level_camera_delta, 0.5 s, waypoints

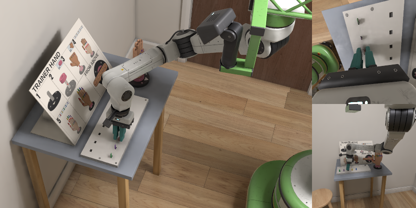R -101 1598 1198, -6 98 -17, -95 0 33, 14. Base. Camera 1641, 2 76 65, 100 -3 0

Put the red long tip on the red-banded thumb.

R500503500500500500486 B500500500
